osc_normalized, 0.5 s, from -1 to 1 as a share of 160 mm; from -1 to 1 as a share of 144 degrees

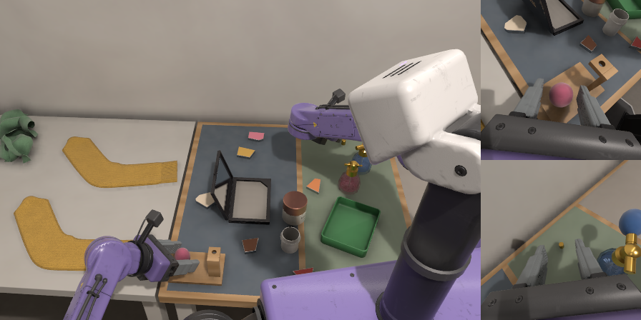R 714 -171 85, 48 -63 -61, -78 -62 3, 47. L 399 282 43, 40 -62 -68, -84 -54 0, 56. Base. Camera -184 234 876, 72 -10 -69, -16 -99 -1

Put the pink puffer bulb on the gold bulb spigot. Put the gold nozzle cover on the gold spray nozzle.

[0.010, 0.000, -0.023, 0.001, -0.007, -0.004, 0.00, 0.000, 0.000, 0.000, 0.000, 0.000, 0.000, -0.19, 0.000, 0.000, 0.000]
